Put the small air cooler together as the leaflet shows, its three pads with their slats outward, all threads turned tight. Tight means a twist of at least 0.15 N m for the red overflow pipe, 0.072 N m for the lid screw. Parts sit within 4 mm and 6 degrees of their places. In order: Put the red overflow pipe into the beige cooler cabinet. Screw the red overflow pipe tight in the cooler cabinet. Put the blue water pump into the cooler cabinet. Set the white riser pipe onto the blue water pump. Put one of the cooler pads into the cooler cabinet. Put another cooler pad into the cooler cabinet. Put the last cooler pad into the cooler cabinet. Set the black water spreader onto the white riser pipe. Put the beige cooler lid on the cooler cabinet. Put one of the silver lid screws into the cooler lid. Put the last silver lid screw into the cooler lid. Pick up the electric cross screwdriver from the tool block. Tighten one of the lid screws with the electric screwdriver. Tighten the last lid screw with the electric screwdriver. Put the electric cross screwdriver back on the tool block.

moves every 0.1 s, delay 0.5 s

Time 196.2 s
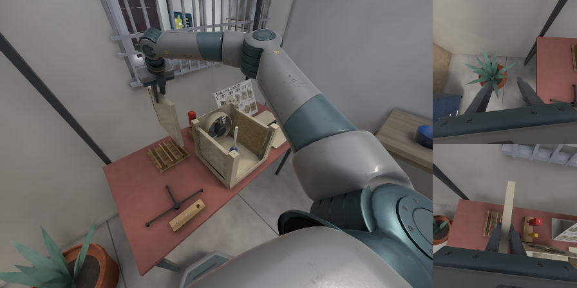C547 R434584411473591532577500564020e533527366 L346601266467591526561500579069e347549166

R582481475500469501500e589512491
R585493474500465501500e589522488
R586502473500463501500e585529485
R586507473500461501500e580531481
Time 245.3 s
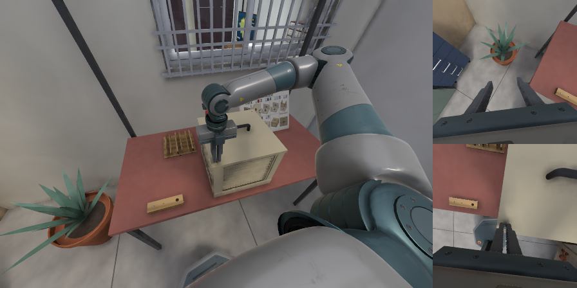C547 R502616343500600500596500528008e582536366 L346601266467591526561500580069e347549167

R500503498
hold
R499502499
R499502500
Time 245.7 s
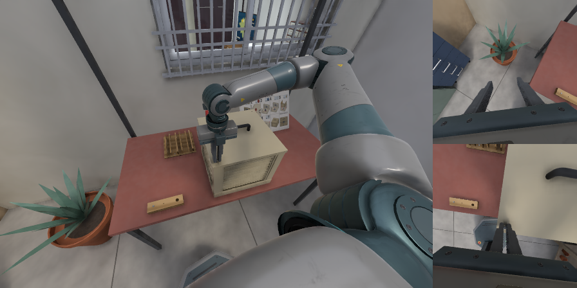C547 R502616343500600500596500528008e583536366 L346601266467591526561500580069e347549167

R498502501
R498502502
R499502502
R501502502
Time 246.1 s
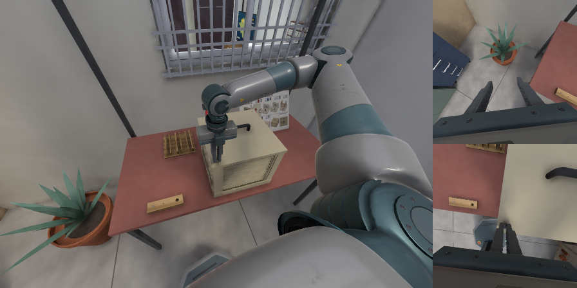C547 R502616342501600500596499528008e582536366 L345601266467591526561500580069e347549167

R501502502
R502502502
R503502501
R504502500
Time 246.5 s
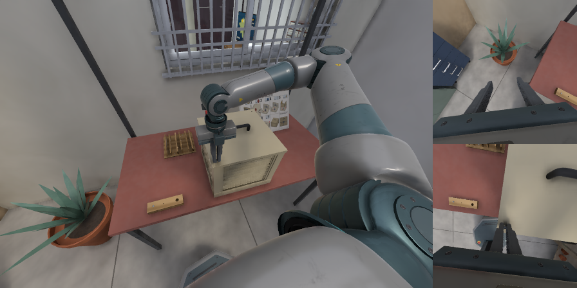C547 R501616343501600500596499528008e581536366 L345601266467591526561500580069e347549167

R505502499
hold
R504502498
R504502497
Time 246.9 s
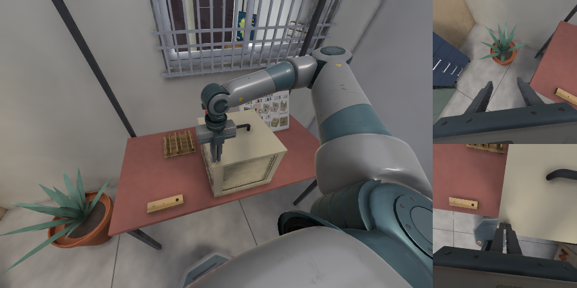C547 R501616343501600499596500528008e582536366 L345601266467591526561500580069e347549167

R504502496
R503503496
R501502497
R500502497
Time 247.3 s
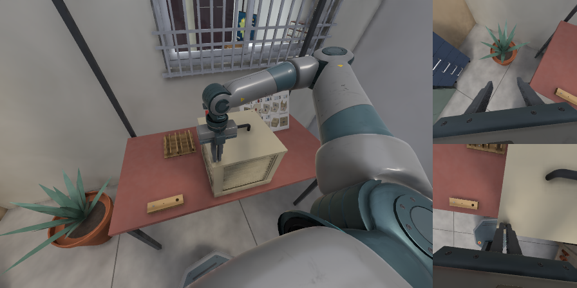C547 R502616343500600500596500528008e583536365 L346601266467591526561500580069e347549167

R499502497500500500500
R498503498
R497502499
R497502499
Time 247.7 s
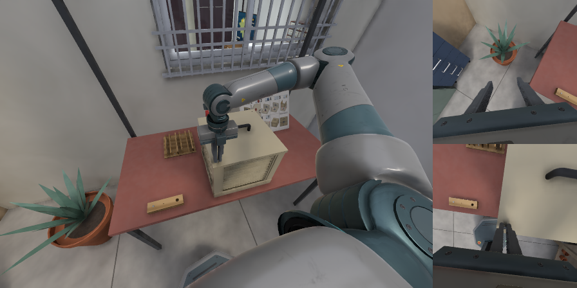C547 R503616343500600500596500528008e583536365 L346601266467591526561500580069e347549167

R497502500
hold
R500501500
R501502500
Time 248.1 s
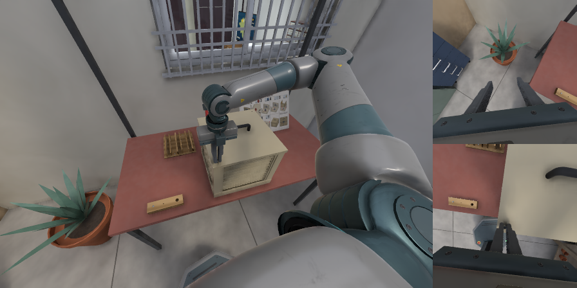C547 R502616342501600500596499528008e582536366 L345601266467591526561500580069e347549167

hold
R501503500
hold
R501503500
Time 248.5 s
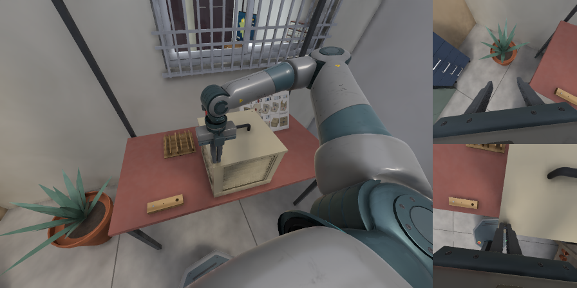C547 R501616342501600500596499528008e581536366 L345601266467591526561500580069e347549167

hold
R501503499
R501503499500500500500
R501503499
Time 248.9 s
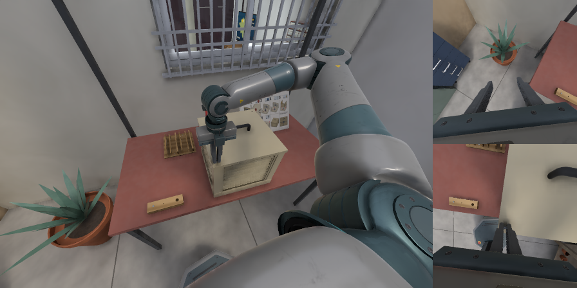C547 R501616342500600500596500528008e582537366 L345601266467591526561500580069e347549167

R501503499
hold
R501503499500500499500
R501504499
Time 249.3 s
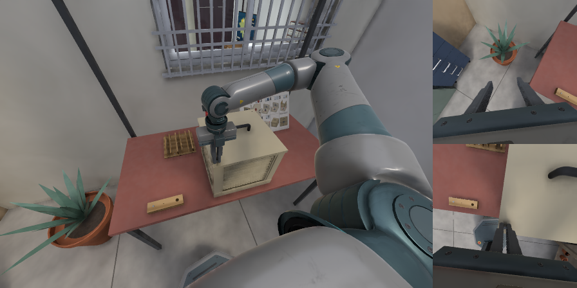C547 R502617342500600500596500528008e582537366 L345601266467591526561500580069e347549167

hold
hold
R501503499
hold
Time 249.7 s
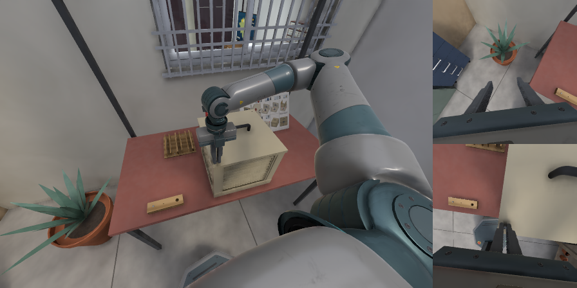C547 R502617342500600500596500528008e582537366 L345601266467591526561500580069e347549167

R501502499
hold
hold
hold
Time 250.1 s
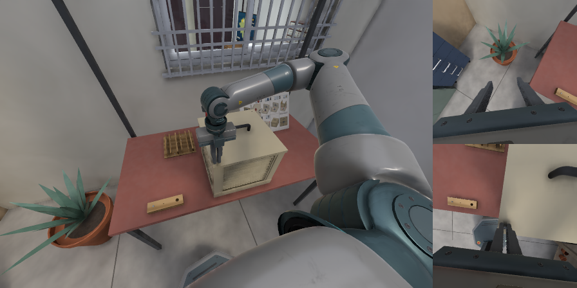C547 R502617342501600500596499528008e581537366 L345601266467591526561500580069e347549167

R501501499
hold
hold
hold
hold
R501501499500500500516
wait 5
R500498500
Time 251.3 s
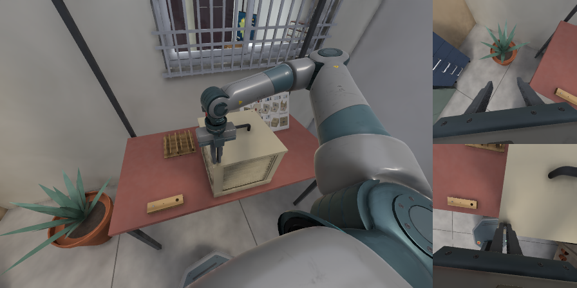C547 R502617342501600500596499528022e581537366 L346601266467591526561500580069e347549167

R498488499
R491478498501500501500
R472472493503500503500
R451475489506500505500
R431489485509500509500e433485509
R422508484512500513500e426498509
R423532485513500517500e430519508
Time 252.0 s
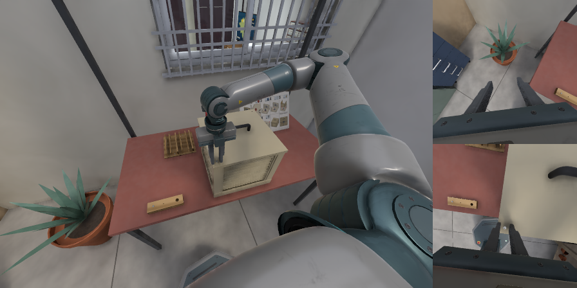C547 R502617342501600500596499528024e581537366 L345601266467591526561500580069e347549167

R429550485513500519500e438539508
R435563486510499518500e444554505
R438568485506499516500e447561502
R440571484502499511500e449563497
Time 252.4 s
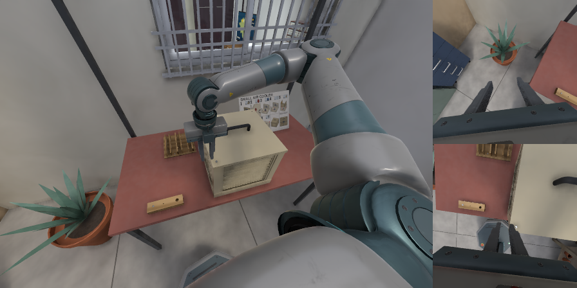C547 R489609340497600505596502527024e569532368 L345601266466591526561500580069e347549167

R442571484499499507500e448562491
R444573483497499502500e447559487
R445573483494499498500e444552482
R447575482492499492500
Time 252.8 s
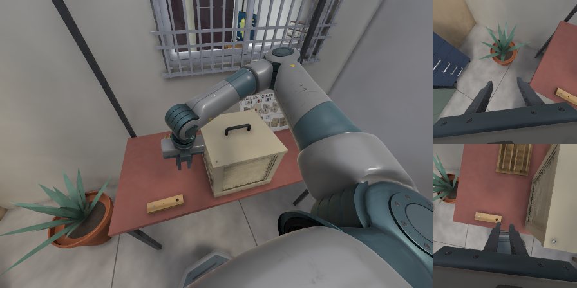C547 R466621336480596518595514528024e548540370 L346601266467591526561500580069e347549167

R449573483490500487500
R453570483489500483500
R458563484489500482500
R467550486491500485500
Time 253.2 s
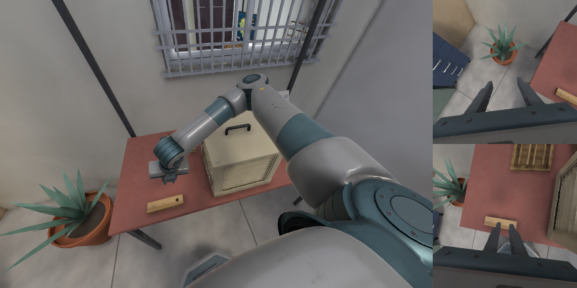C547 R447642331472594519593522529024e531558369 L346601266467591526561500580069e347549167

R476537489493500488500
R487522494
hold
hold
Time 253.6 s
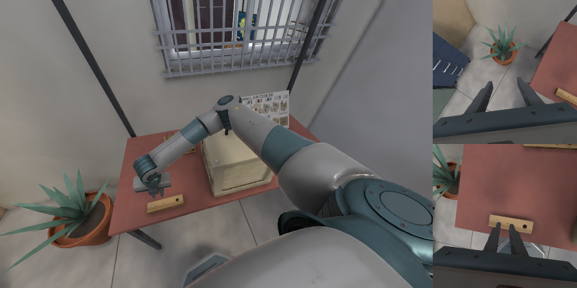C547 R431665326484598509595513528024e511573360 L346601266467591526561500580069e347549167

hold
hold
R501502500
R501506500
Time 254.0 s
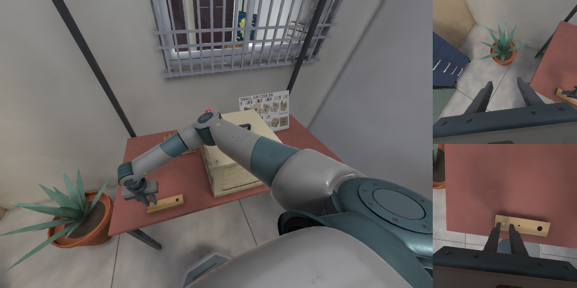C547 R422678322499600500596500527024e497581350 L346601266467591526561500580069e347549167

R501511500
R501514500
R502514500
R501513500
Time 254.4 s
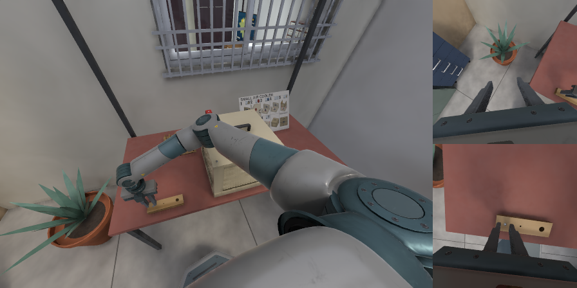C547 R421679322500600500596500527024e496582349 L346601266467591526561500579069e347549167

R501511500
hold
hold
hold
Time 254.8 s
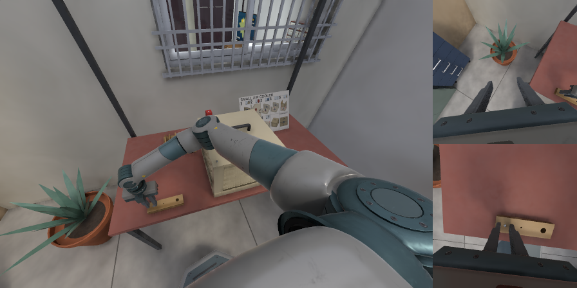C547 R421682322500600500596500527024e496584349 L346601266467591526561500580069e347549167

R501501499501500500476
hold
hold
hold
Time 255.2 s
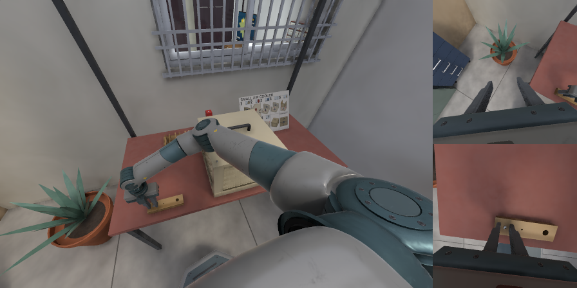C547 R421685323500600500596500527024e496586348 L346601266467591526561500580069e347549167

hold
hold
R501493500
R501485500e500487505
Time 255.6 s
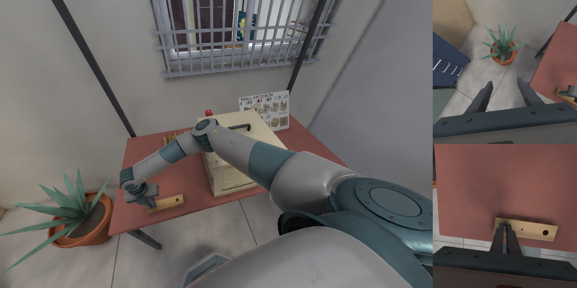C547 R421685323500600501596500527008e495586348 L346601266467591526561500580069e347549167

R501477500
R502473501500500501500
R505470504501500503500
R510466510502500506500
R518457520505500511500
R526448527508500515500
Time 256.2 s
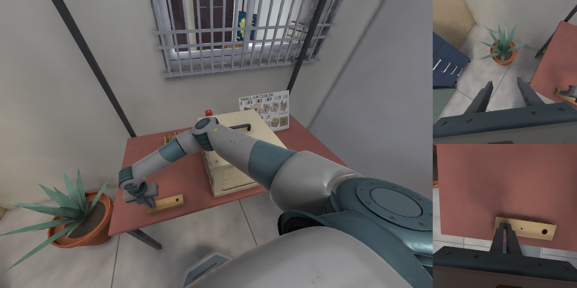C547 R421683322500600501596500527008e495585348 L346601266467591526561500580069e347549167

R533438534511500518500
R537432537512500518500e568454535
R539430538511500515500e567453529
R541430539510500511500e565451523
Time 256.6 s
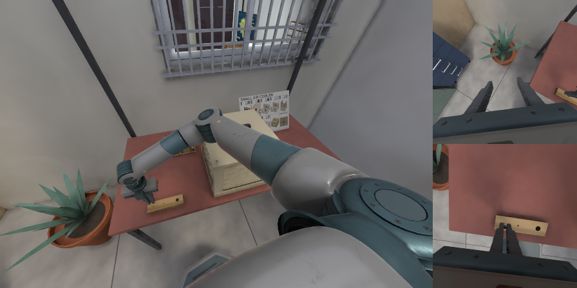C547 R423673324496600502596503527008e498578352 L346601266467591526561500579069e347549167

R545432540508501505500e561450517
R549435542506501501500e562449512
R553440544505501498500e561450507
R556445547504501496500e564454503
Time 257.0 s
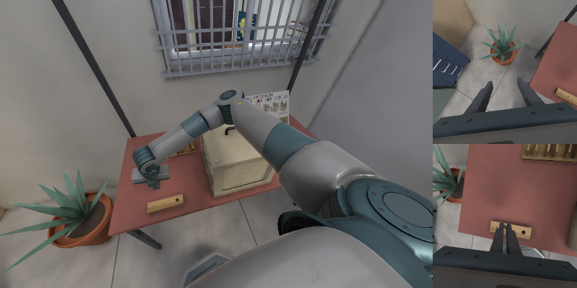C547 R432654335478596514594518529008e516567363 L346601266467591526561500579069e347549167

R559451549504501495500e566460499
R563457552504501495500e569468495
R565463554504501494500e571473492
R567468555504502494500e569480489
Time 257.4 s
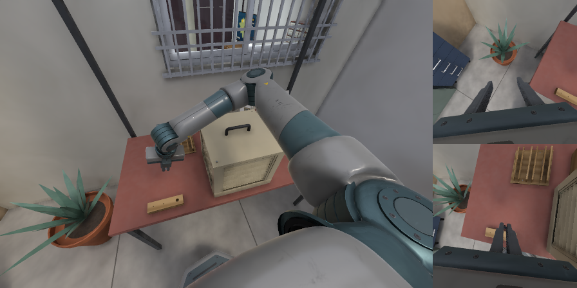C547 R446633347471593522593522530008e536552370 L346601266467591526561500579069e347549167

R569473556504502494500e566483485
R569475556504502494500
R569476557503501494500
R569476557503501494500
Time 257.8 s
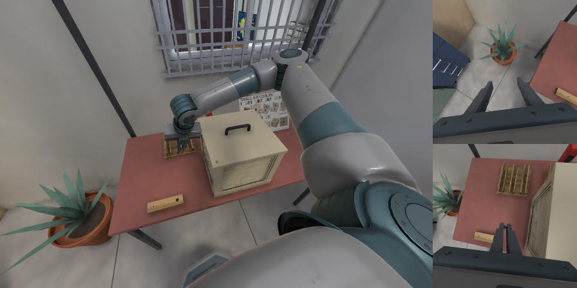C547 R464617363475593527594516530008e557539370 L346601266467591526561500579069e347549167

R570477557503501494500e551496480
R570479556503502494500e546496480
R571484557503502494500e540498481
R571490557502502493500
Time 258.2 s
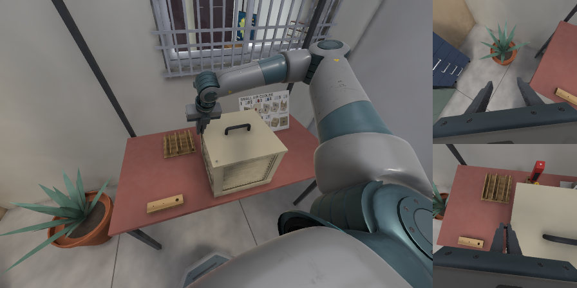C547 R485608381481593531595510529008e579533366 L346600266467591526561500579069e347549167

R571499557499501493500
R571507556495501493500
R571516553488501494500
R569522551484501494500e495508504
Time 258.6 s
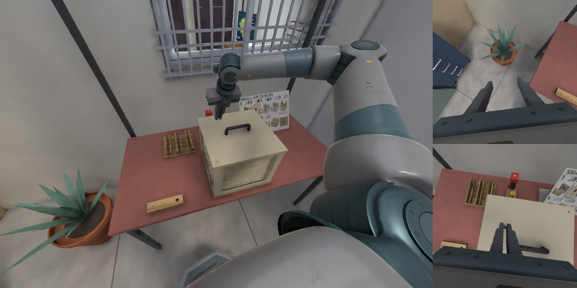C547 R506601399487593533596503528008e596532360 L345601266467591526561500579069e347549167

R565525546480500495500e483506510
R558525541479500497500
R546521532482500498500
R534516523486500499500
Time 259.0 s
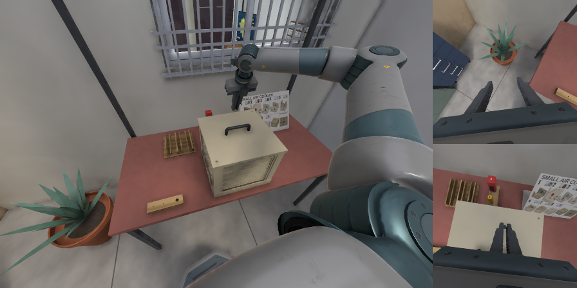C547 R528601417494595531596497527008e605534355 L345601266467591526561500579069e347549167

R520510513
hold
hold
hold
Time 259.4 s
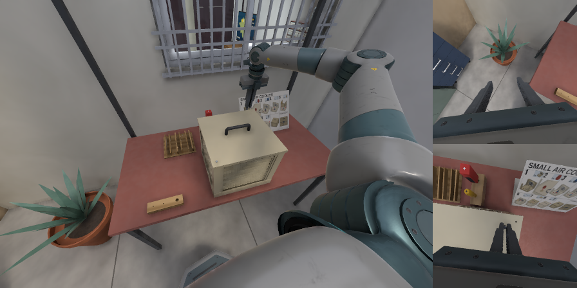C547 R548608431499600509596499527008e602536357 L345601266467591526561500579069e347549167

hold
hold
hold
hold
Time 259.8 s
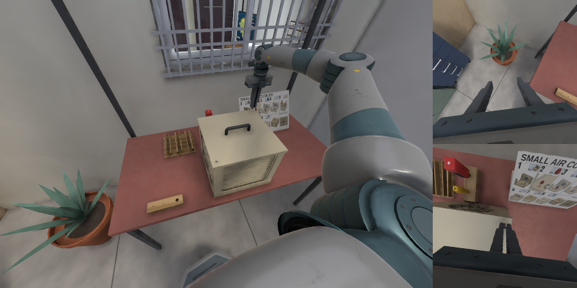C547 R555611436499600500596501528008e595539361 L346601266467591526561500580069e347549166

R500500499
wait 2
R500501499
R500504499
R500506498
R500508498
R500508498
R500508498
R500508499
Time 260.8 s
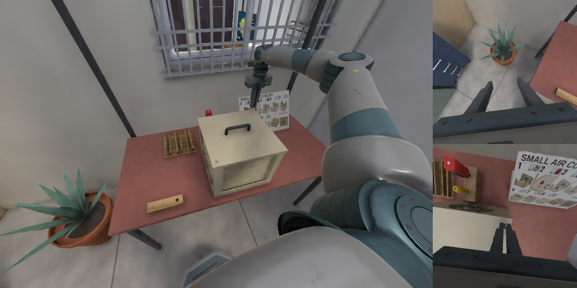C547 R554611436500600500596500528008e595539361 L345601266467591526561500580069e347549166

R500508499
R501509499
R501509499
R501500499
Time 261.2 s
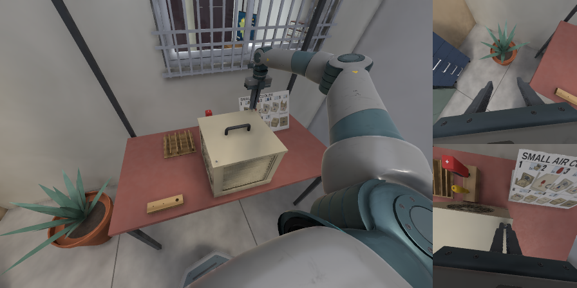C547 R554613436500600500596500528008e595540361 L345601266467591526561500580069e347549166

hold
hold
hold
hold
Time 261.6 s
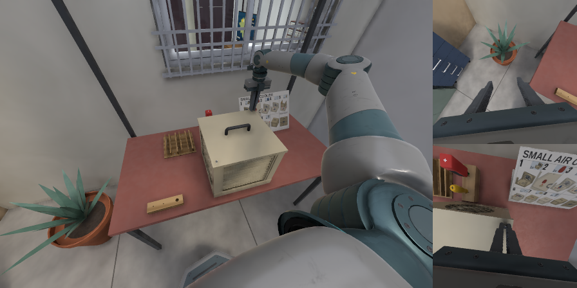C547 R554615436500600500596500528008e595541361 L345601266467591526561500580069e347549167

hold
hold
R500501499
R500502499
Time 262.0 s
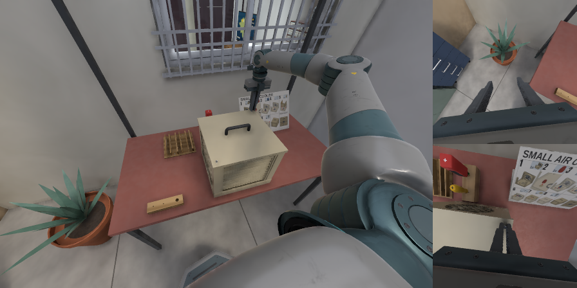C547 R554615436500600500596500528008e595541361 L345601266467591526561500580069e347549166

R500503499
R500503499
R500503499499500500500
hold
R500501499
R500502499
hold
R500503499
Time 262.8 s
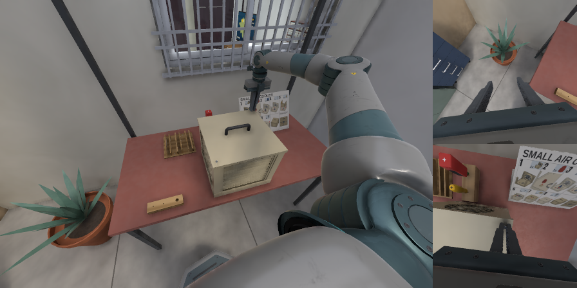C547 R554616436500600500596500528008e595541361 L345601266467591526561500580069e347549167

R500503499
hold
R500502499
R500502499
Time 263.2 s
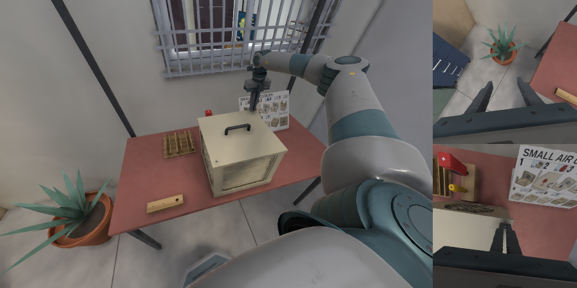C547 R554616436500600499596500528008e594541362 L345601266467591526561500580069e347549167

hold
hold
hold
hold
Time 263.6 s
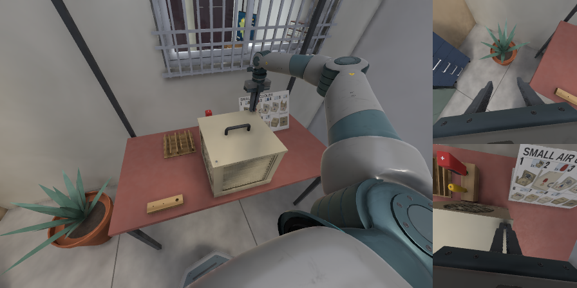C547 R554617436500600499596500528008e594541362 L345601266467591526561500580069e347549167

hold
hold
R501502499
hold
R500502499
hold
R500502500
hold
R501503500
R502502499
R501502499
R501502498
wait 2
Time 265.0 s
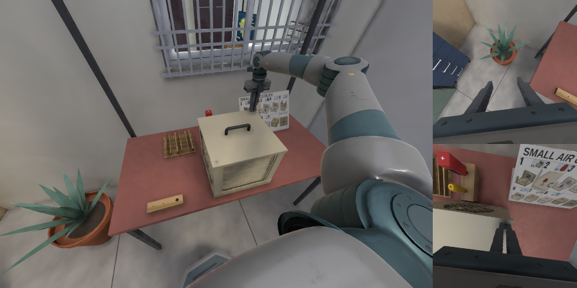C547 R554617436500600499596500528008e594542362 L345601266467591526561500580069e347549167

R500502498
R499502498
hold
R499503499
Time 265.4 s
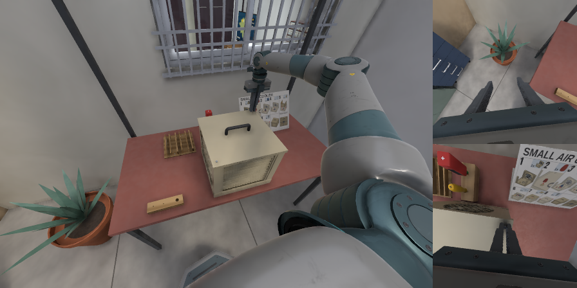C547 R554617436500600499596500528008e595542362 L345601266467591526561500580069e347549167

R499502499500500500500
R499502500
hold
R499502501
R500502501
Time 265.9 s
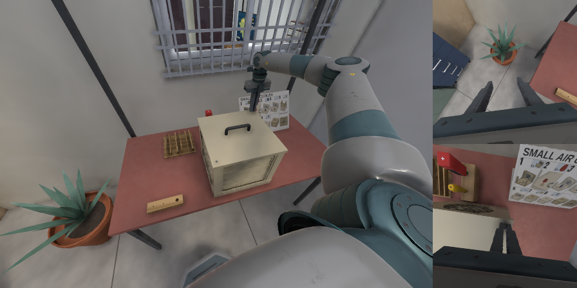C547 R554617436500600500596500527008e595541362 L345601266467591526561500580069e347549166

R501502502
hold
R501502501
R501502500
R502502499
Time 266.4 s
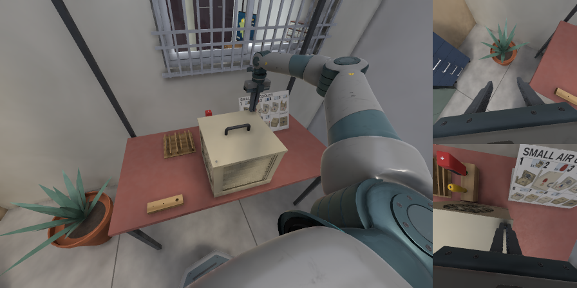C547 R554617436500600499596500527008e594542362 L345601266467591526561500580069e347549167

R502503498
hold
R502502497
hold
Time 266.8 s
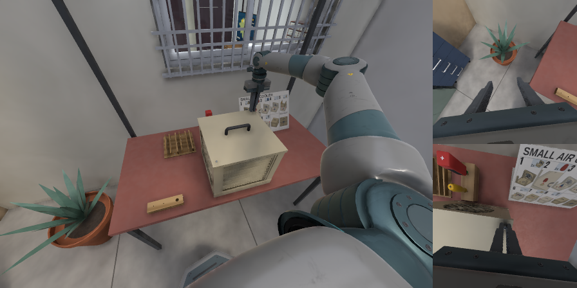C547 R554617436500600499596500528008e594542362 L345601266467591526561500580069e347549167

hold
hold
hold
R503503497
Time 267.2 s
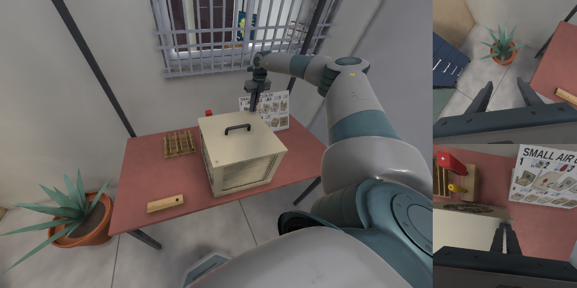C547 R555617436500600500596500527008e595542362 L345601266467591526561500580069e347549167

R502503496
R502502495
R502503494
R501500499500500500500
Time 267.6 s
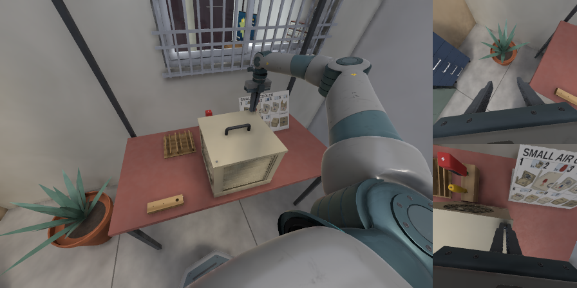C547 R555617435500600500596500527008e596542361 L346601266467591526561500580069e347549166

hold
hold
hold
hold
R501500499500500500516
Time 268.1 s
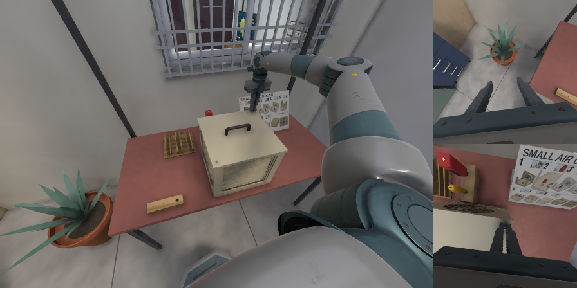C547 R555617435499600501596500527008e596541361 L346601266467591526561500580069e347549166

hold
hold
hold
hold
